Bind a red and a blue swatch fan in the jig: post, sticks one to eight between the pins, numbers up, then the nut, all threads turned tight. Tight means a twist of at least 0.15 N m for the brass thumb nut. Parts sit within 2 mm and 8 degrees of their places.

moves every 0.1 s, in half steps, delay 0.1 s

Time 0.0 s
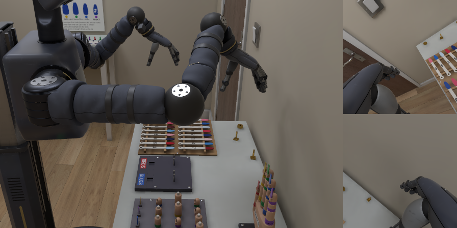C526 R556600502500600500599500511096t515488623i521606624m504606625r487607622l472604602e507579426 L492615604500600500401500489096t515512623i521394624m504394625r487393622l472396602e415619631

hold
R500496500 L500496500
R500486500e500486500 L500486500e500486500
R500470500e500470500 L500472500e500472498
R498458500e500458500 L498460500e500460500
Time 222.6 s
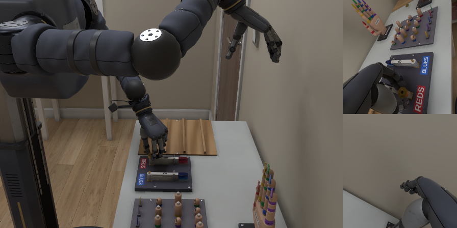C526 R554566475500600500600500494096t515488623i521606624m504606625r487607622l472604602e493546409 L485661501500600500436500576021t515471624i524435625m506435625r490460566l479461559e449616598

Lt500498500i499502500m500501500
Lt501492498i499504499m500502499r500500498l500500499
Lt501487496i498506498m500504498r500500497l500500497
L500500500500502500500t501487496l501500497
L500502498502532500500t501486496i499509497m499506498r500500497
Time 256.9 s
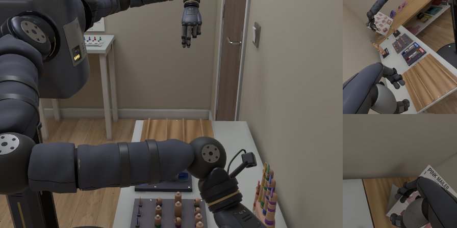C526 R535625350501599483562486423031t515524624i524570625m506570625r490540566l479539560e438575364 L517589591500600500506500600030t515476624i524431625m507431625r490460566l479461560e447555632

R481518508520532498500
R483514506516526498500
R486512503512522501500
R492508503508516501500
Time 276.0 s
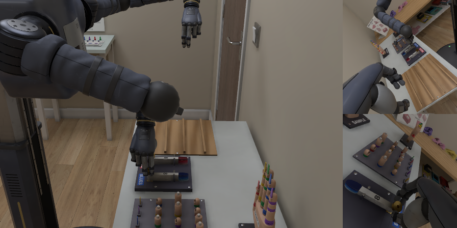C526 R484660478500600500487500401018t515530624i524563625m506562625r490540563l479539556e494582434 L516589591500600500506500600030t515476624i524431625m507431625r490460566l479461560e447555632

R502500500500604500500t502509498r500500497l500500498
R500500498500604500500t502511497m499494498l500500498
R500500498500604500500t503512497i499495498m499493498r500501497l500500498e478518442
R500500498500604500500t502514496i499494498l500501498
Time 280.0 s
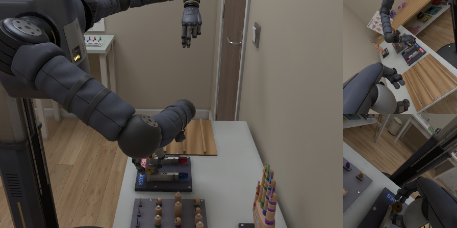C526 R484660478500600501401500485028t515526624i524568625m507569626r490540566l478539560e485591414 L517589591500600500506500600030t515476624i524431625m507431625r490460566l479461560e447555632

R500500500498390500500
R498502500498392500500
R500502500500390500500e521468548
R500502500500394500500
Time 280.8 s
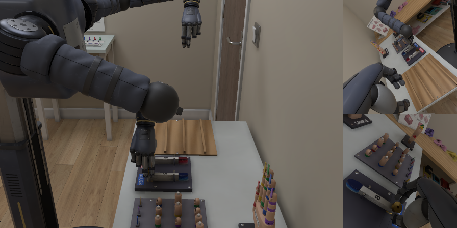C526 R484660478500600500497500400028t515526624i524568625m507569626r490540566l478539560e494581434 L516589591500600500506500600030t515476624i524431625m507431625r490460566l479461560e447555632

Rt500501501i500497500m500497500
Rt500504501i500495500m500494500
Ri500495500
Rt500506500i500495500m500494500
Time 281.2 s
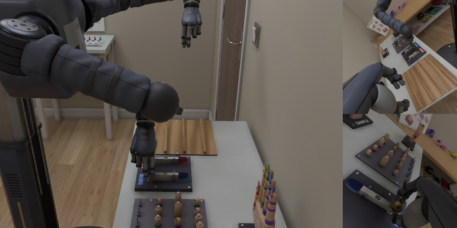C526 R484661478500600500496500400024t515527625i524566625m507566626r490540566l478539560e494581434 L516589591500600500506500600030t515476624i524431625m507431625r490460566l479461560e447555632

Rt501505499i500499500m500498499
Rt501510497i499497499m499496498r500500498l501500498
R500500500500504500500t501514495i499495498m499495497r500500497
R500500500500538498500t501513496l501500497
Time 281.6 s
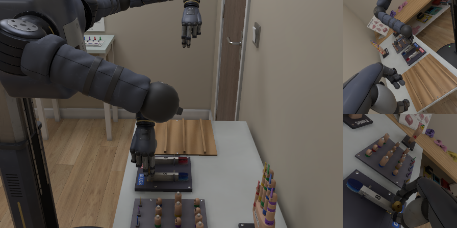C526 R484661478500600500496500400019t515530625i524563626m507563626r490540566l479539559e494581434 L516589591500600500506500600030t515476624i524431625m507431625r490460566l479461560e447555632

R500500500500578498500t501514496i499492498m500492497r500500497
R500500500500600500500r500500497l501500497
R500500500500604500500
R500500498500604500500t502515496r500500497l500500498e480522450
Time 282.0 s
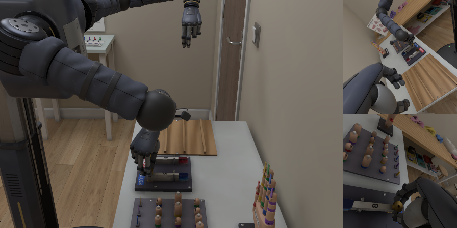C526 R484661478501600500449500414017t514531624i524562625m506563625r490540562l479539556e491586429 L516589591500600500506500600030t515476624i524431625m507431625r490460566l479461560e447555632

R500500498502604500500t502513496i499494498l500500498
R500500500502604500500t502511497i499495498m500493497r500501497l500500498
R500500500500604500500m500494498l500501498
R500500498500604500500r500501498e459510422
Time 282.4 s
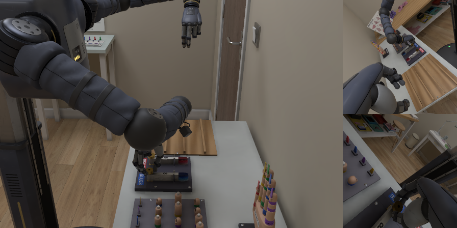C526 R484661478500600500403500477017t514530624i524562625m507563625r490540559l479539553e485591417 L517589591500600500506500600030t515476624i524431625m507431625r490460566l479461560e447555632

R500500498502604500500t503513497m499493498l500501499
R500500500502604498500t503514496i499494498m499492497r499501499l500501499
R500500498500604498500t503515496i499493498m499491497
R498500498500606500500r500501499l500501499
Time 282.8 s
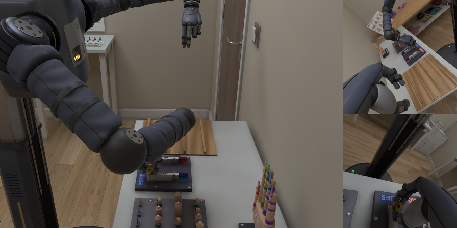C526 R484661478500600500416500554017t514530624i524562625m506563626r490541557l478541552e475594400 L517589591500600500506500600030t515476624i524431625m507431625r490460566l479461560e447555632

R498500498500606500500r500501499e434500433
R498500500502602498500m500492497
R498500502502598498500e408540464
R498500500500598498500e394562483
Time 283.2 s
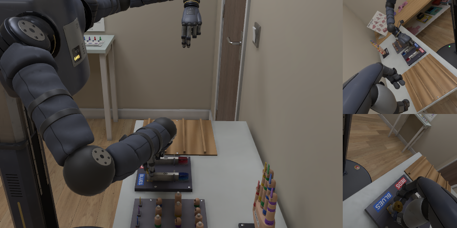C526 R484661478500600499480501598017t515530624i524562625m506563626r490542556l478542551e460595385 L516589591500600500506500600030t515476624i524431625m507431625r490460566l479461560e447555632

R498502498500598498500
R498500500500598498500
R498500502498600498500
R500502502498604498500
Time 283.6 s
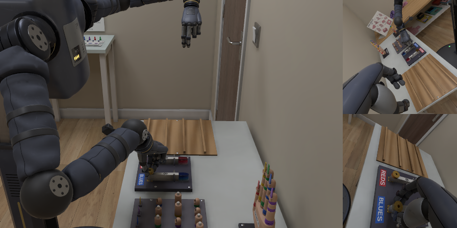C526 R484661478499600500552500585017t515530624i524562625m507563626r490542556l478542551e439608384 L516589591500600500506500600030t515476624i524431625m507431625r490460566l479461560e447555632

R500500500500606498500
R498500500498594498500t501508498i499497499m500496498
R498500500498570498500t499500500i499500500m500499500
R500500502498516498500t500499500i500502500m500501500
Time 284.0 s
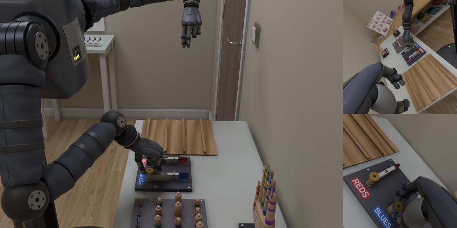C526 R484661478500600501596500526017t515530625i524562625m507563626r490542556l478542551e422624400 L516589591500600500506500600030t515476624i524431625m507431625r490460566l479461560e447555632

R500500502498448500500t500497500i500503500m500503500
R500498498498404500500t501497500i501504500m500504500
R500496496500392500500t500496500i500504500m500505500r500499502l500499501
R500496498500392500500t501498500m500503500r500497503l501497503
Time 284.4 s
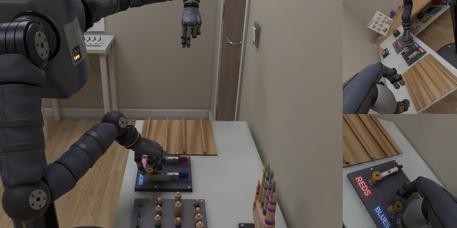C526 R484661478500600500587500550024t514527625i524565625m507566626r490542556l478542551e426619394 L516589591500600500506500600030t515476624i524431625m507431625r490460566l479461560e447555632

R500498502500396500500r500498506l500499504
R500498502500398502500r500499504l500499503
R502498500500400502500r500500503l500501504
R502498500502398502500r500500502l501499504
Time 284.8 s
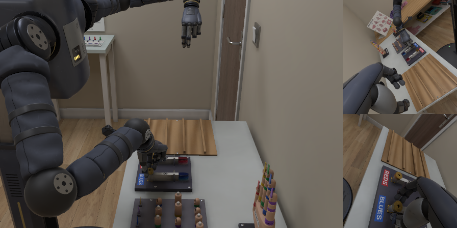C526 R484660478500600499526501597028t515525625i524568625m507569626r490540561l478540555e446603383 L516589591500600500506500600030t515476624i524431625m507431625r490460566l479461560e447555632

R500500500502394502500r500500502l501499504
R500498502500390500500r500500502
R498498504500388500500r500500502
R498500502500388502500r500500502
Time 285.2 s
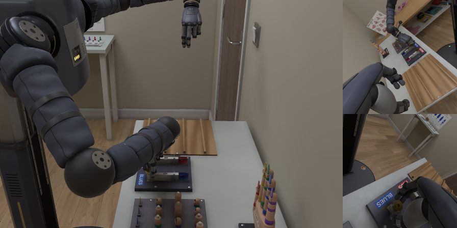C526 R484660478501600500450501587028t515525625i524568625m507569626r490540564l479539559e464597390 L516589590500600500506500600030t515476624i524431625m507431625r490460566l479461560e447555632

R500500502498388502500
R500498502498388502500
R498498502498388500500
R498500500500388500500
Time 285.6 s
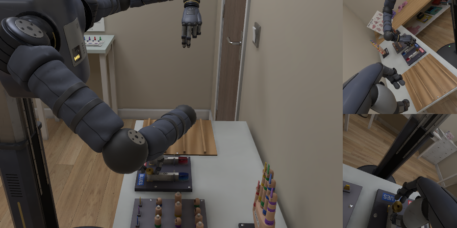C526 R484660478500600500402500521028t515525625i524568625m507569626r490540565l479539559e478596407 L517589591500600500506500600030t515476624i524431625m507431625r490460566l479461560e447555632

R498500502498386500500e547468577
R500498502498388500500e550452575
R500500500498390500500
R500502500498390500500e526468556
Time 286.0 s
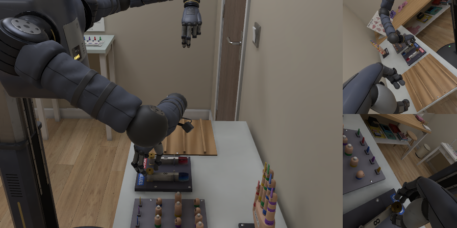C526 R484660478501600501420501441028t515525625i524568625m507569626r490540565l479539559e489589423 L516589591500600500506500600030t515476624i524431625m507431625r490460566l479461560e447555632

R498500500498390500500
R500500498498402500500
R500500500500444500500
R498500500500482500500
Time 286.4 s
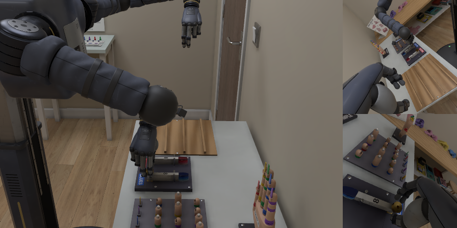C526 R484661478500600500488500401028t515525625i524568625m507569626r490540565l479539559e493582433 L516589591500600500506500600030t515476624i524431625m507431625r490460566l479461560e447555632

hold
R500500500
Rt500506500i500496501m500494500
hold
